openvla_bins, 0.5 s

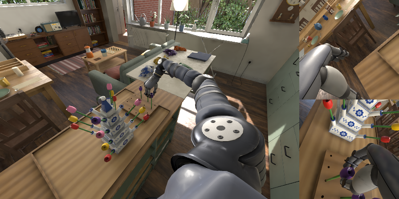R 13 -31 792, 0 72 69, -79 42 -44, 20, tips 16 29 124, 24 64 125, 7 63 126, -10 40 62, -21 40 56. L -553 153 200, 0 73 68, 72 48 -51, 96, tips 15 12 123, 21 -106 124, 4 -106 125, -13 -107 122, -28 -104 102. Base. Head -46 43. Camera 702, 0 -73 -68

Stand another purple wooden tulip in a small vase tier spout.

91 86 66 137 154 129 12 128 129 128 128 128 128 128 128 128 128 128 125 127 128 126 128 128 128 128 128 128 255 128 128 128 128 128 128 128 128 128 128 128 128 128 128 128 128 128 128 128 128
